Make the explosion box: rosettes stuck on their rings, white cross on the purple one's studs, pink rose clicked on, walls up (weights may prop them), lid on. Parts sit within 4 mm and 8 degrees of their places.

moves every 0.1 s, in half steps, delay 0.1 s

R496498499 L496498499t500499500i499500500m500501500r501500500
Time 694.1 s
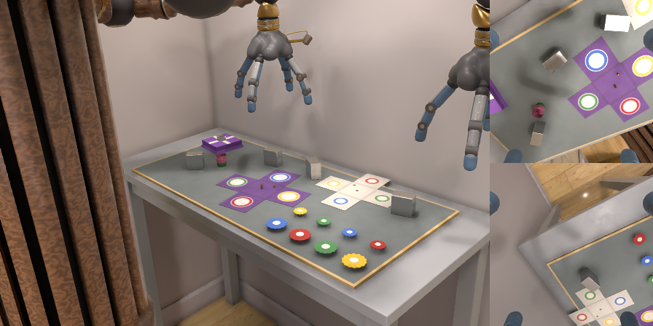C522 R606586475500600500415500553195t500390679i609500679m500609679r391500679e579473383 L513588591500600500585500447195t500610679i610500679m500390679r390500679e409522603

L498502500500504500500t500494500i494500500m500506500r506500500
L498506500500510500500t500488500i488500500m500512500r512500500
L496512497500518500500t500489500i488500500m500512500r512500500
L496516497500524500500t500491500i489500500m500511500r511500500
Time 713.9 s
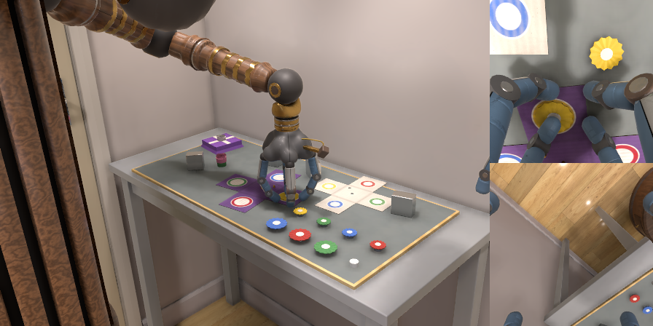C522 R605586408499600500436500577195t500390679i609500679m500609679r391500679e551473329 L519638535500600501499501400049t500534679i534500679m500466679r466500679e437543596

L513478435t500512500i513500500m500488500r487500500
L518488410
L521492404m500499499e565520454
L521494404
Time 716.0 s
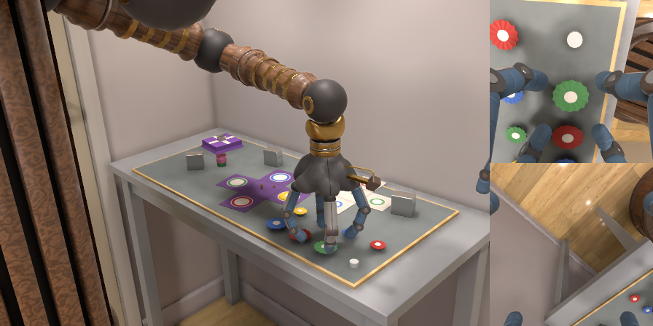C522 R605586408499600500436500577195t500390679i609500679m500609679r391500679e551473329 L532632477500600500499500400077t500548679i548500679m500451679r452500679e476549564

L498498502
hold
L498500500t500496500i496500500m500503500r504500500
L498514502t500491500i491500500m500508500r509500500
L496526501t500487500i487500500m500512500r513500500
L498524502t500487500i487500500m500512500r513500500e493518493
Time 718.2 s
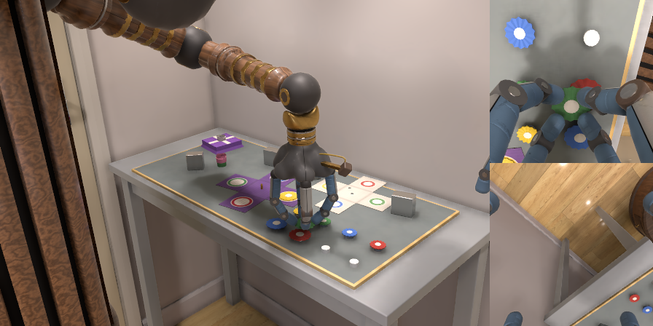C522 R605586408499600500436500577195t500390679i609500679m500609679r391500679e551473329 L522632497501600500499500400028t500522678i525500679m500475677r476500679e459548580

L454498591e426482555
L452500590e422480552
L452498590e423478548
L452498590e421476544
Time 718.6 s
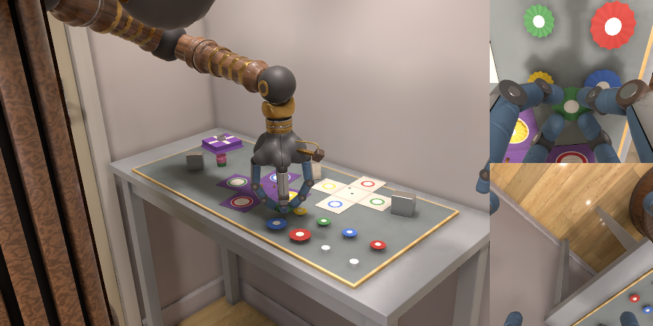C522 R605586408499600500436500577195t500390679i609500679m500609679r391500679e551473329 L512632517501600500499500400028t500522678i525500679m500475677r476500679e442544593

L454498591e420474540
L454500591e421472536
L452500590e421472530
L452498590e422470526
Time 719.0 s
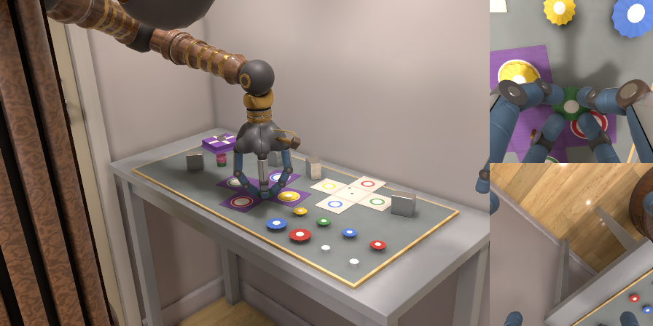C522 R605586408499600500436500577195t500390679i609500679m500609679r391500679e551473329 L502632538501600500499500400028t500522678i525500679m500475677r476500679e423539602

L452498590e422470522
L454498591e423470518
L454500589e430472513
L457502583
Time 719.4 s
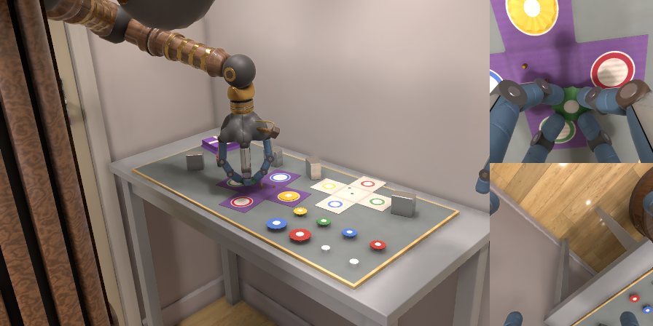C522 R605586408499600500436500577195t500390679i609500679m500609679r391500679e551473329 L491632558500600500499500400028t500522678i525500679m500475677r476500679e404532607

L468510558
L482518530
L493514509
L497504504
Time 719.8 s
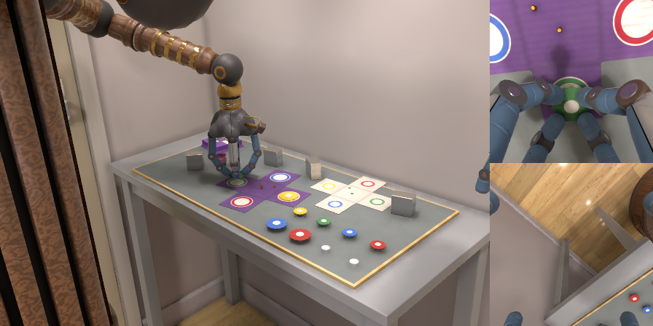C522 R605586408500600500436500577195t500390679i609500679m500609679r391500679e551473329 L485634571500600500499500400028t500522678i525500679m500475677r476500679e394528608

hold
hold
L498508498
L498518498
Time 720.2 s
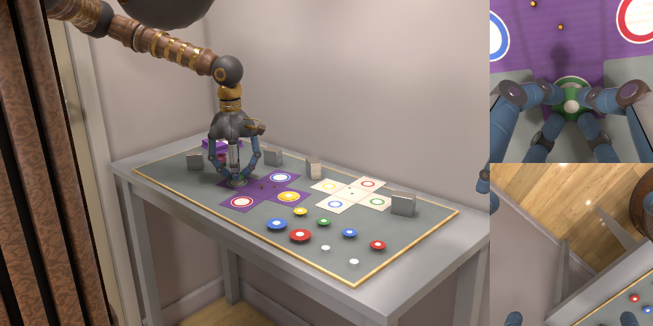C522 R605586408499600500436500577195t500390679i609500679m500609679r391500679e551473329 L484635572500600500499500400028t500522678i525500679m500475677r476500679e394529608

L498520500
L498516502
L498508500
L498502500
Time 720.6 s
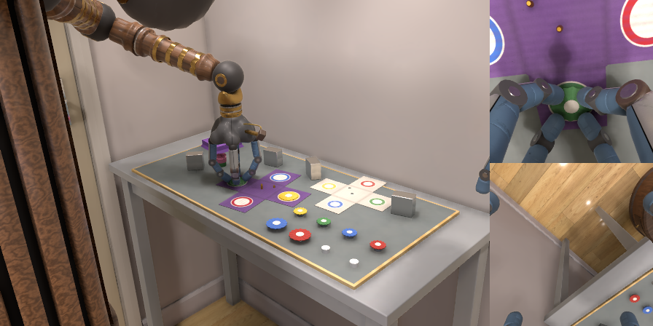C522 R605586408500600500436500577195t500390679i609500679m500609679r391500679e551473329 L485639571500600500499500400027t500522678i525500679m500475677r476500679e394531608

hold
hold
Lt500501500i497500499r503500499
Lt500504500i501500499m500498500r499500499
Lt500507501i505500500m500495501r495500500
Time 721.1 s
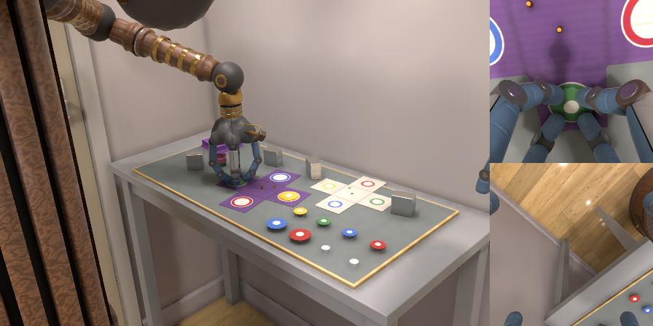C522 R605586408500600500436500577195t500390679i609500679m500609679r391500679e551473329 L485639571500600500499500400027t500522678i525500679m500475677r476500679e394531608

Lt500508501i506500500m500494501r494500500
Lt500506501i506500501m500495502r494500501
Lt500504501
L498496500t500504501
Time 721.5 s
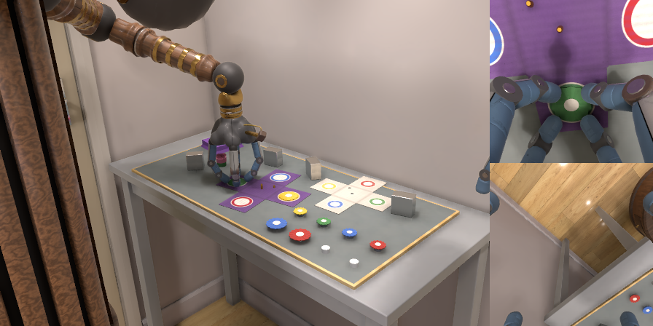C522 R605586408499600500436500577195t500390679i609500679m500609679r391500679e551473329 L485639571500600500499500400040t500529678i530500679m500470678r470500679e394531608

L498490500i501500500r499500500
L499486494t500501500
L498488484t500498500i499500500
L496494473
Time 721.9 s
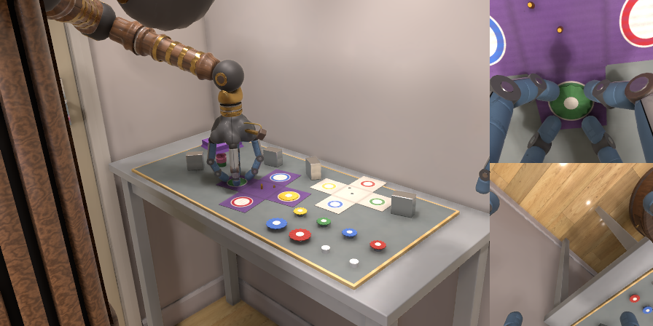C522 R605586408499600500436500577195t500390679i609500679m500609679r391500679e551473329 L485637571500600500499500400044t500533679i532500679m500469679r469500679e395530608

L497500465e509518495
L498508469
L498514484
L497514496
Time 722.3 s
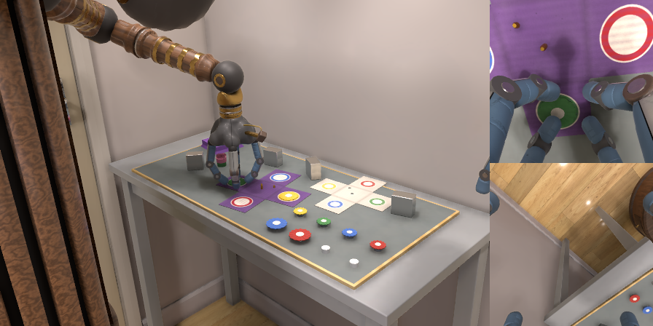C522 R605586408499600500436500577195t500390679i609500679m500609679r391500679e551473329 L485637564500600500499500400042t500531679i531500679m500469679r469500679e396533607

hold
L496506497498500500500
hold
hold
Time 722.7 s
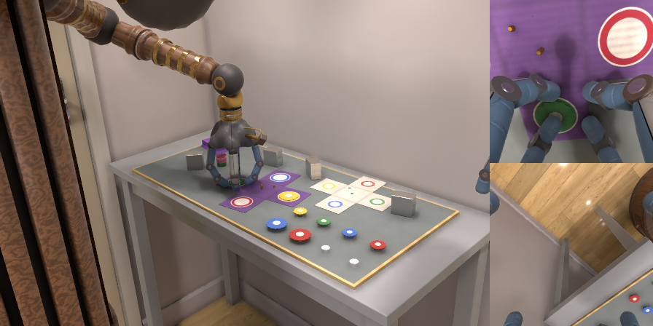C522 R605586408500600500436500577195t500390679i609500679m500609679r391500679e551473329 L485638564500600501499501400042t500531679i531500679m500469678r469500679e397533607

L499486496t500505500i505500500m500493501r495500500
L502468488t500511500i511500500m500486501r490500500
L515464464t500515500i516500500m500483500r485500500
L529470435t500513500i514500500r487500500
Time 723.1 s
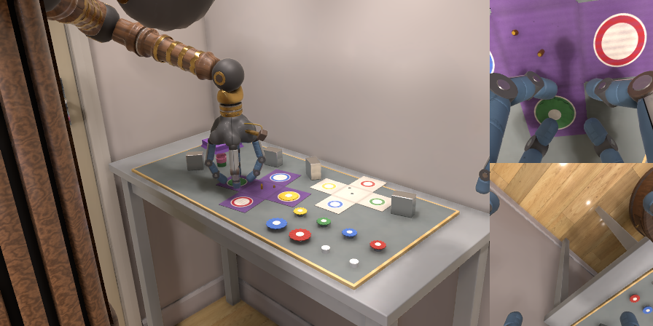C522 R605586408499600500436500577195t500390679i609500679m500609679r391500679e551473329 L486634562500600501499501400058t500539679i537500679m500461679r462500679e397532608

L539482418e572526488
L542496413m500498500
L542500411i501500500
L540500411
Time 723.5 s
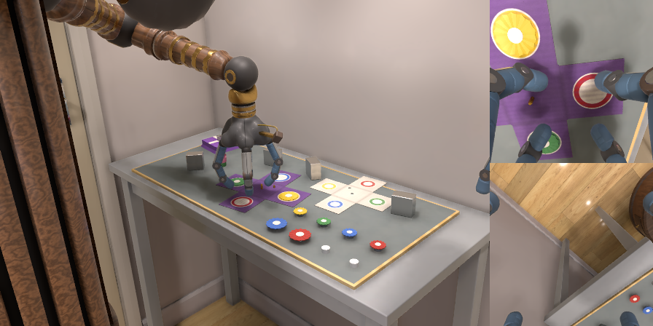C522 R605586408499600500436500577195t500390679i609500679m500609679r391500679e551473329 L495631543500600500499500400078t500549679i549500679m500451679r452500679e412536605

L540498411e583534467
L540498411e582536461
L540500411e582530459
L542500411e583526455
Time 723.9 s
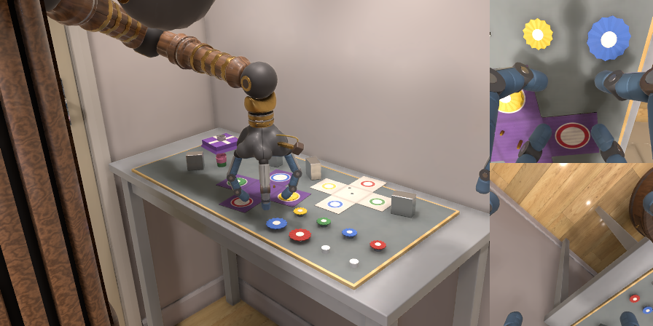C522 R605586408500600500436500577195t500390679i609500679m500609679r391500679e551473329 L504631523499600500499500400078t500549679i549500679m500451679r452500679e431543598

L542500411e581524450
L540498413e580522446
L540498415e576520444
L537498418
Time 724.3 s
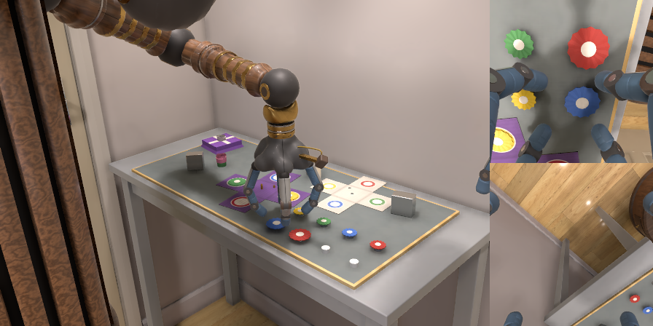C522 R605586408499600500436500577195t500390679i609500679m500609679r391500679e551473329 L514631503499600500499500400078t500549679i549500679m500451679r452500679e450548587

L529500437
L515500460
L507498481
hold
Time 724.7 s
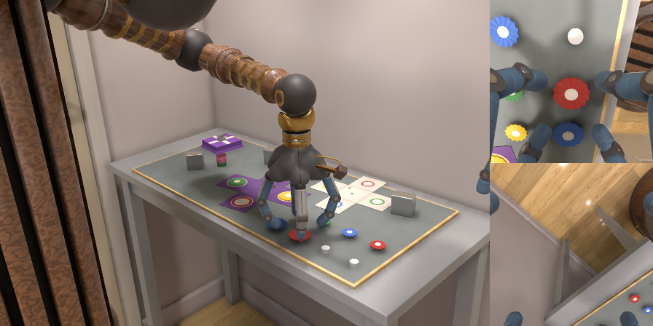C522 R605586408499600500436500577195t500390679i609500679m500609679r391500679e551473329 L520632491499600501499501400078t500549679i549500679m500451679r452500679e462550577

hold
hold
L498514502t500496500i497500500m500503500r503500500
L497528504t500490500i491500500m500509500r508500500
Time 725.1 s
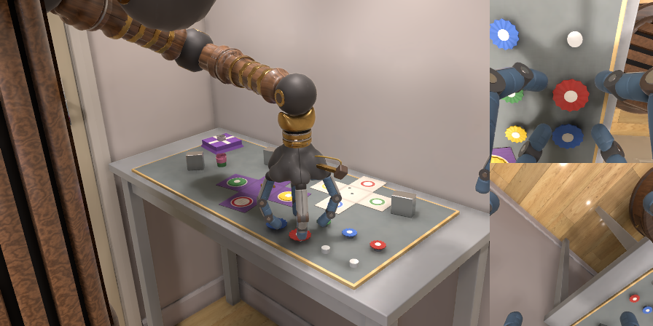C522 R605586408500600500436500577195t500390679i609500679m500609679r391500679e551473329 L521632491500600500499500400078t500549679i549500679m500452679r452500679e462550577

L496526503t500487500i488500500m500513500r512500500
L496518501t500487500i488500500m500513500r512500500
L498510500t500487500i487500500m500513500r512500500
L498502500t500487500i487500500m500513500r512500500
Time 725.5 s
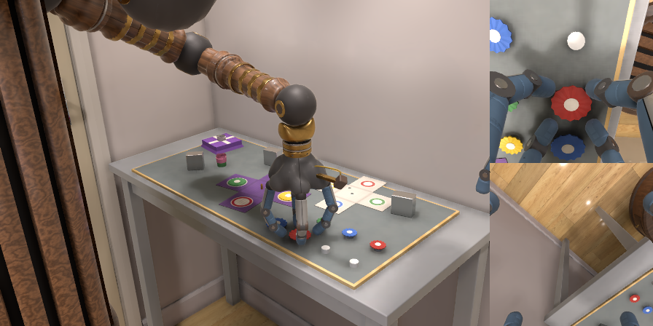C522 R605586408499600500436500577195t500390679i609500679m500609679r391500679e551473329 L520637491500600500499500400049t500534679i536500679m500465679r464500679e461552576

Lt500493500i489500500m500506500r512500500
Lt500495499m500507499r506500499
Lt500497499i497500499r502500499
Lt500495498i495500497m500507497r503500498
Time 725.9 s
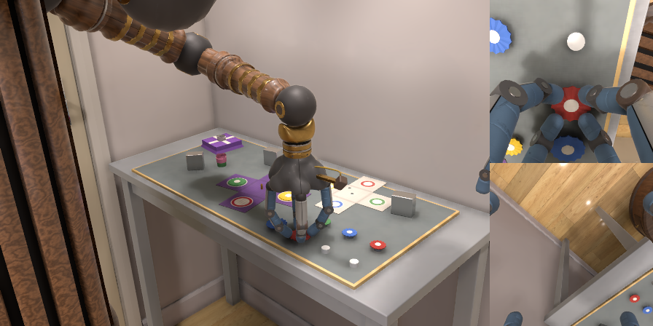C522 R605586408500600500436500577195t500390679i609500679m500609679r391500679e551473329 L520637491500600500499500400030t500524679i525500680m500474679r475500679e461552576

hold
hold
L493482505
L488466515e488490517
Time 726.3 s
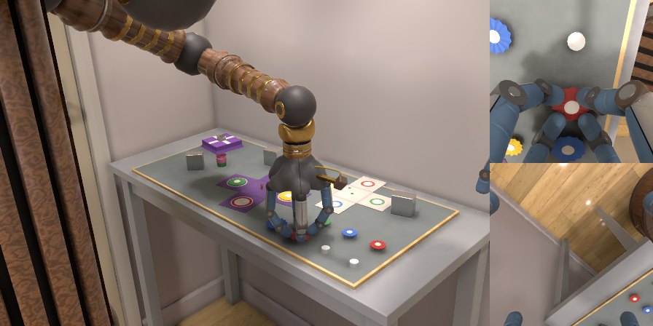C522 R605586408499600500436500577195t500390679i609500679m500609679r391500679e551473329 L520637492500600500499500400025t500522678i524500678m500477678r475500678e461552576

L473472539e465490534
L455490565e443488549
L447498580e428486557
L445502581e422484556
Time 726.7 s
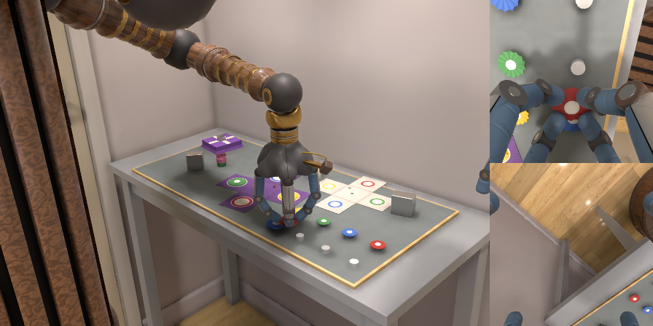C522 R605586408499600500436500577195t500390679i609500679m500609679r391500679e551473329 L513633502501600500499500400025t500521678i524500678m500477678r475500678e453550584

L445504581e420482552
L445504581e419478548
L445504581e417476543
L447502582e418474539
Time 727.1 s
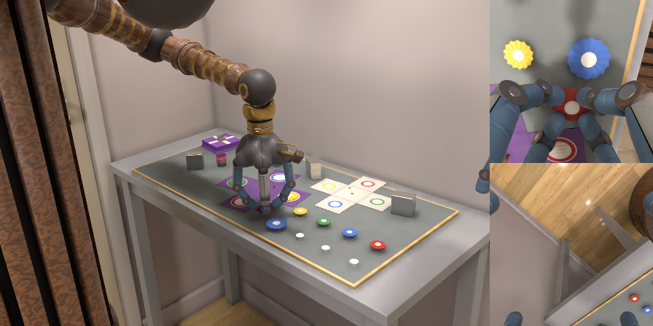C522 R605586408499600500436500577195t500390679i609500679m500609679r391500679e551473329 L501633520501600500499500400025t500521678i524500678m500477678r475500678e434546596

L447502580e419472535
L450504574e424474528
L460502555
L473502537
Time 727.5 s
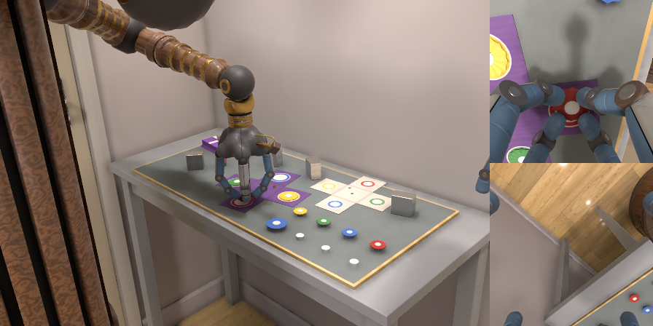C522 R605586408499600500436500577195t500390679i609500679m500609679r391500679e551473329 L492634536501600500499500400025t500521678i524500678m500477678r475500678e415540603

L487500518
L495500505500500500500
hold
hold
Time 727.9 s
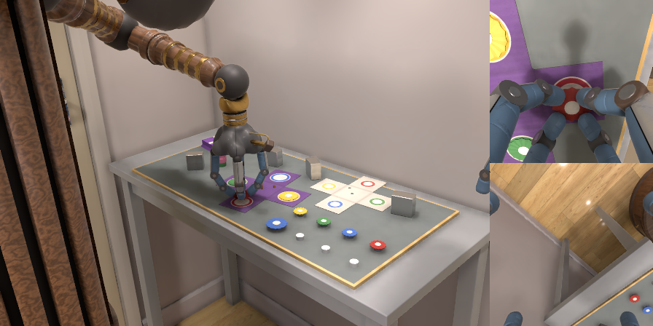C522 R605586408499600500436500577195t500390679i609500679m500609679r391500679e551473329 L488635541500600500499500400025t500521678i524500678m500477678r475500678e410538605

L498508500
L498516500
L496518499
L496516497
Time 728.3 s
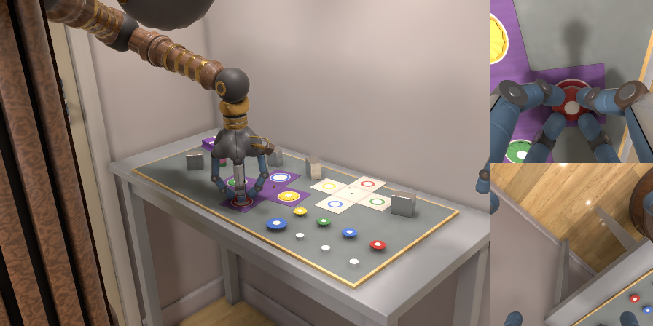C522 R605586408500600500436500577195t500390679i609500679m500609679r391500679e551473329 L488637541500600500499500400025t500521678i524500678m500477678r475500678e410538605

L498510498
hold
hold
Lt500499500i499500500m500501500r501500500
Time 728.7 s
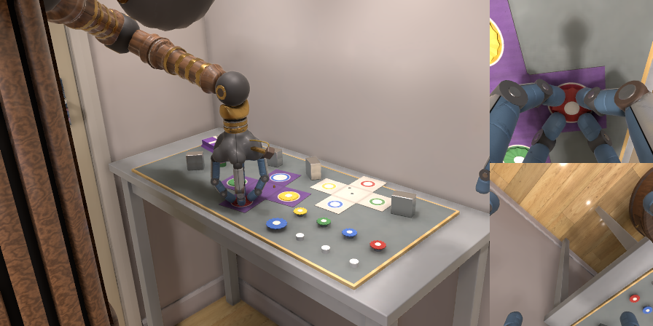C522 R605586408500600500436500577195t500390679i609500679m500609679r391500679e551473329 L488639540500600500499500400024t500521678i523500678m500477678r475500678e410540604

Lt500501500i499500500m500501500r500501500
Li501500500m500499500r499500500
Lt500502500i502500500m500498500r498500500
Lt500502500i503500500m500497500r498500500
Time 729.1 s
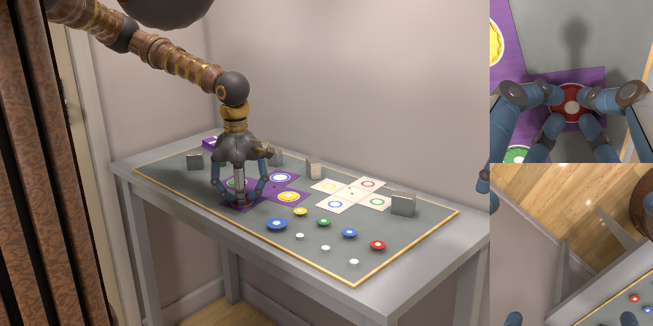C522 R605586408499600500436500577195t500390679i609500679m500609679r391500679e551473329 L488639540500600500499500400027t500522678i524500678m500476678r474500679e410540604

Lt500503500i503500500m500497500r497500500
Lt500508500i506500500m500494500r493500500
Lt500508500i506500500m500494500r493500500
Lt500508500i503500500m500497500r497500500
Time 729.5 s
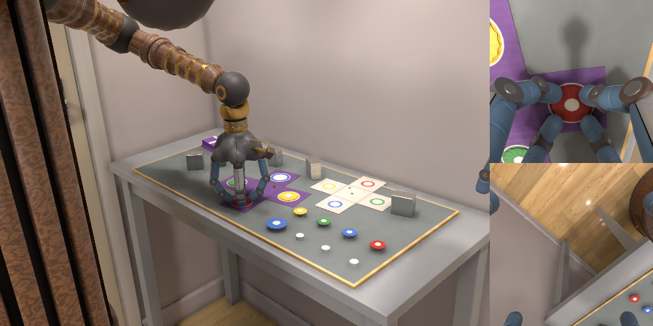C522 R605586408499600500436500577195t500390679i609500679m500609679r391500679e551473329 L488639540500600500499500400037t500528678i529500678m500471678r470500678e410540604

Lt500502500r501500500
L498496502
L498488502t500498501
L497486494
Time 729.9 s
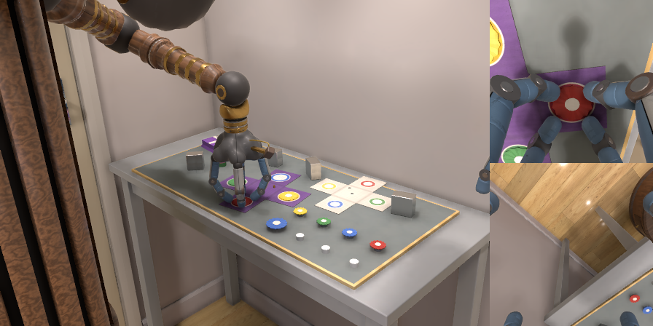C522 R605586408499600500436500577195t500390679i609500679m500609679r391500679e551473329 L488638541500600500499500400043t500532678i531500678m500469678r469500678e410540604

L496488481
L496494471
L497500465
L498508469
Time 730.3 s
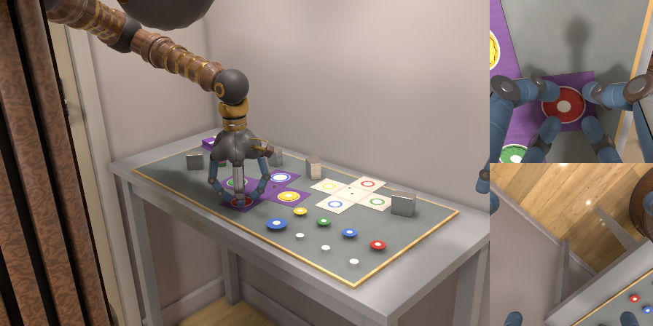C522 R605586408500600500436500577195t500390679i609500679m500609679r391500679e551473329 L488637536500600500499500400042t500531679i531500678m500469678r469500678e412539604

L498514486
L497512496e503512494
Le499510496
Lm500499501
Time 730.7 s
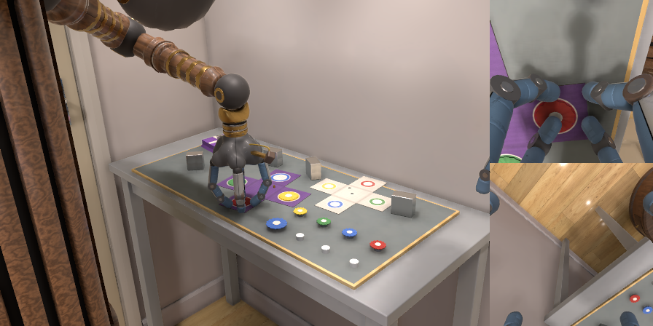C522 R605586408500600500436500577195t500390679i609500679m500609679r391500679e551473329 L488639533500600500499500400042t500531679i531500678m500469678r469500678e415542602

L498504500
hold
Lm500498502
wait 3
L503494492t500506500i506500501m501491503r494500501
L511486479t500512500i511500501m501483503r489500501
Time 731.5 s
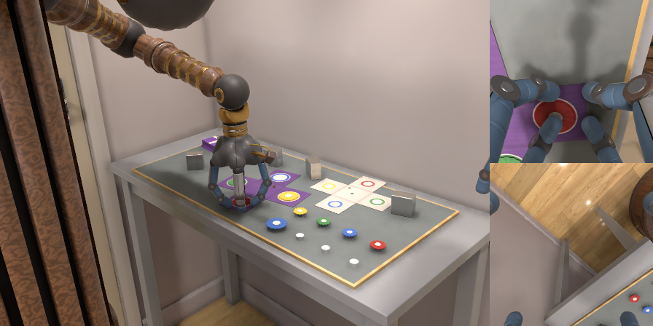C522 R605586408500600500436500577195t500390679i609500679m500609679r391500679e551473329 L488639533500600501499501400041t500531679i531500678m500470678r469500678e415543602

L528482459t500516499i516500500m500481500r484500500
L542482441t500512500i513500500m500488499r487500500
L548484432e579524466
L548486430m500499499e580524462
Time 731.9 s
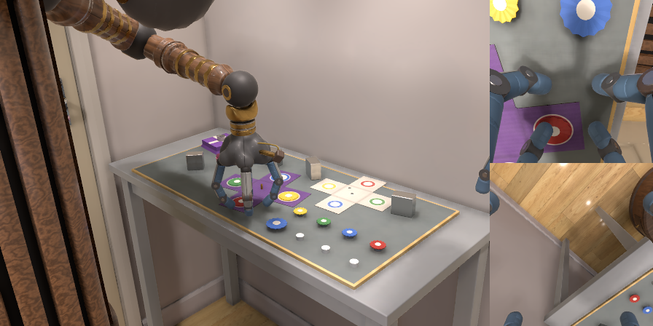C522 R605586408500600500436500577195t500390679i609500679m500609679r391500679e551473329 L494635524500600500499500400074t500546679i545500679m500452680r455500679e425544599

L548486432e578518460
L545486437e572514461
L531488452e553510469
L518492470e533506480
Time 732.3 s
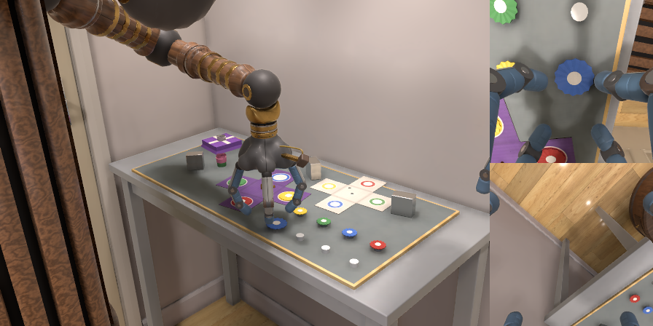C522 R605586408500600500436500577195t500390679i609500679m500609679r391500679e551473329 L506632509500600500499500400077t500548679i549500679m500451679r452500679e442548591

L508496487e515502490
Le504502497
L498498502
hold
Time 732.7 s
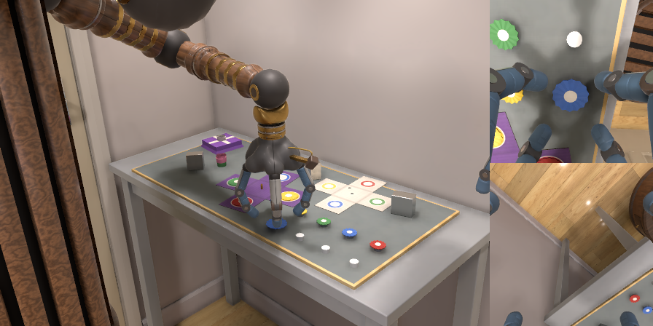C522 R605586408500600500436500577195t500390679i609500679m500609679r391500679e551473329 L508631505500600500499500400077t500548679i549500679m500451679r451500679e446549588

L498498502500500500500
L498500500
L498508500t500494500i494500500m500505500r506500500
L498522502t500488500i488500500m500511500r512500500
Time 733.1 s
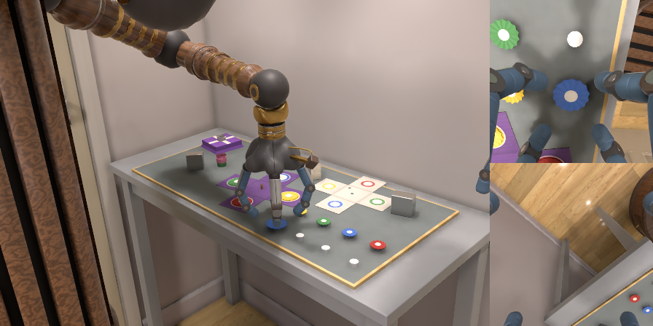C522 R605586408499600500436500577195t500390679i609500679m500609679r391500679e551473329 L508632505500600500499500400077t500548679i548500679m500451679r452500679e446549588

L498528502t500487500i487500500m500512500r512500500
L498524500t500487500i487500500m500512500r513500500
L498514500t500487500i487500500m500512500r513500500
Lt500489500i487500500m500512500r513500500
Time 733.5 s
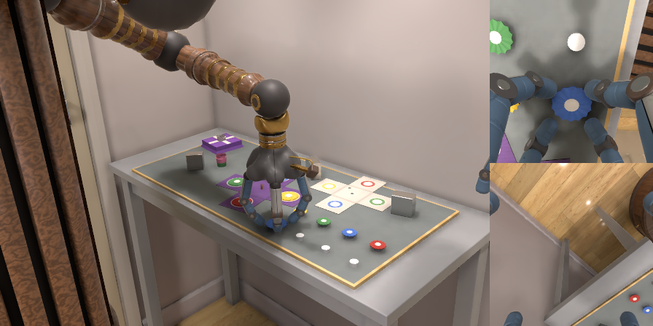C522 R605586408500600500436500577195t500390679i609500679m500609679r391500679e551473329 L509637505500600500499500400048t500532679i534500679m500465679r466500679e446551587

Lt500494499i493500499m500507499r507500499
Lt500497499i495500499m500506499r505500499
Lt500497499i496500498m500503499r504500498
Lt500497499i495500498m500504499r506500498
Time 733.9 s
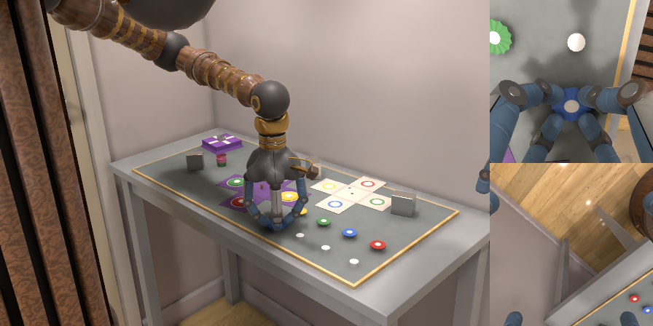C522 R605586408500600500436500577195t500390679i609500679m500609679r391500679e551473329 L509637505500600500499500400030t500524679i525500679m500474679r474500679e446551587

Lt500497499
hold
hold
L497482506500498500500m500501499
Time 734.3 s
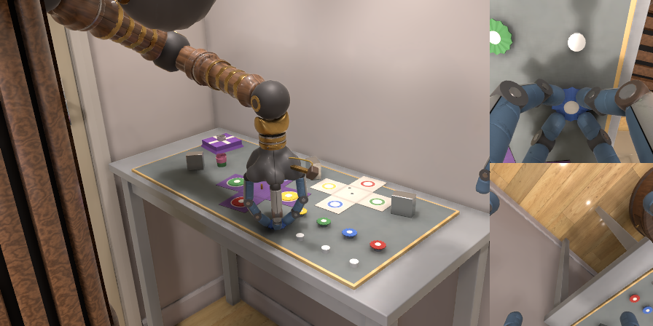C522 R605586408499600500436500577195t500390679i609500679m500609679r391500679e551473329 L509637505500600500499500400025t500521678i524500679m500476678r476500679e446551587

L498466516500496500500
L502472547500490500500e475486521
L506488577500484500500e454490528
L508498594500480500500e448488529
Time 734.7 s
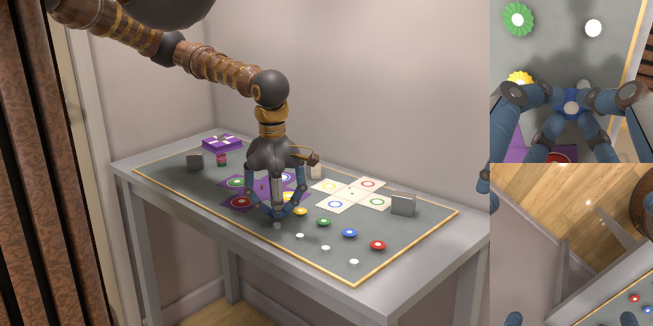C522 R605586408499600500436500577195t500390679i609500679m500609679r391500679e551473329 L509632513500600500505500400025t500521678i523500679m500476678r477500679e443549590

L507502596500478500500e450488528
L507504596500480500500e452488524
L507502596500480500500e457490520
L509500596500478500500e461490517
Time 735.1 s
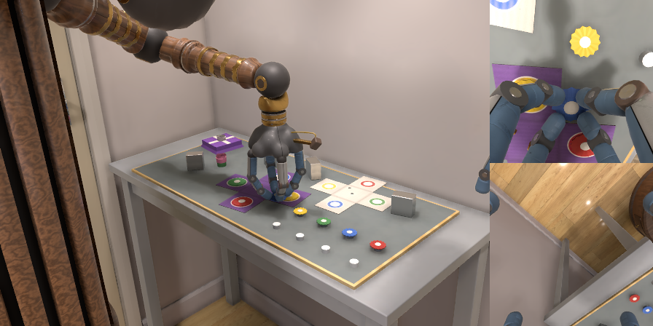C522 R605586408500600500436500577195t500390679i609500679m500609679r391500679e551473329 L511633534500600500520500402025t500521678i523500679m500476678r477500679e431546597

L509502598502478500500e464490515
L507504598502480498500e468490512
L505504596500480498500e472492510
L508502594500480500500e481494508
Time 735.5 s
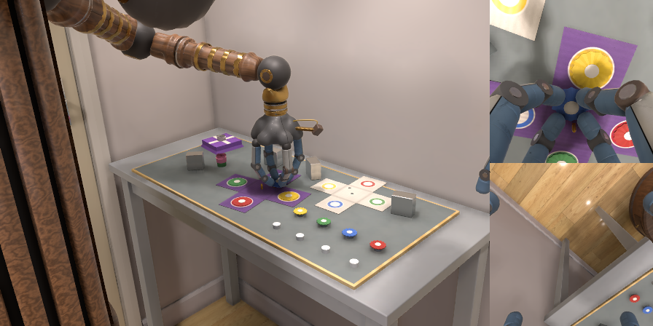C522 R605586408500600500436500577195t500390679i609500679m500609679r391500679e551473329 L513634556500600500536500407025t500521678i523500679m500476678r477500679e422544600

L506500588502480500500e485494506
L505500567502486500500e489494505
L502500545502490498500
L499500522
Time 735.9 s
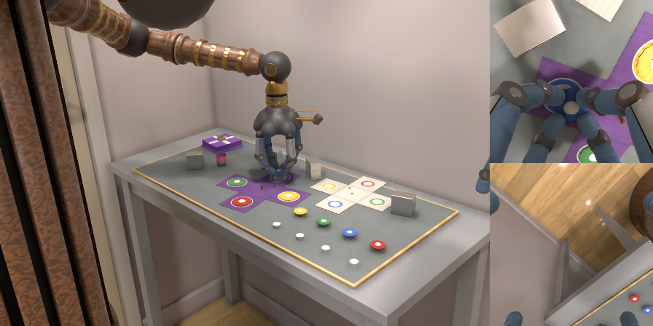C522 R605586408500600500436500577195t500390679i609500679m500609679r391500679e551473329 L515634573499600500548500412025t500521678i523500679m500476678r477500679e418542602

hold
L498498500500500500500
hold
hold
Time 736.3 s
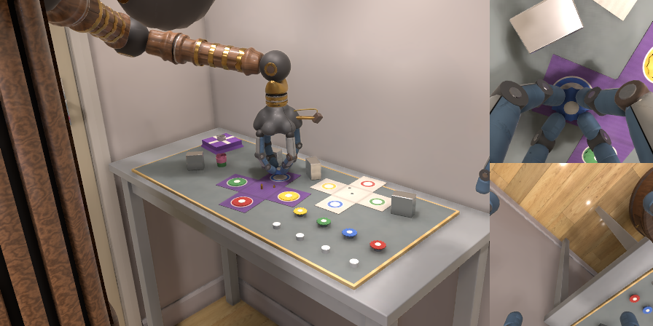C522 R605586408500600500436500577195t500390679i609500679m500609679r391500679e551473329 L515634575500600500549500413025t500521678i523500679m500476678r477500679e417542602

L498508500
L498518498
L498520498
L498516500
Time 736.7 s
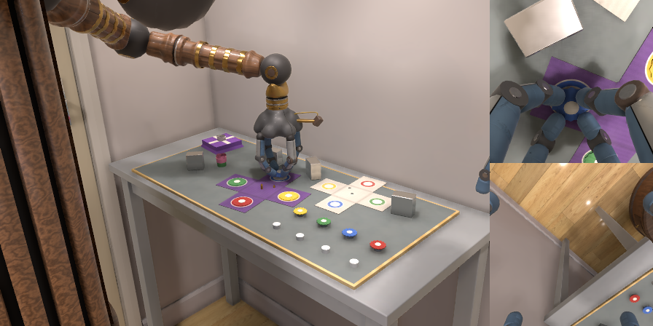C522 R605586408500600500436500577195t500390679i609500679m500609679r391500679e551473329 L516637575500600500549500413025t500521678i523500679m500476678r477500679e417543602

L498510500
hold
Lr503500498
hold
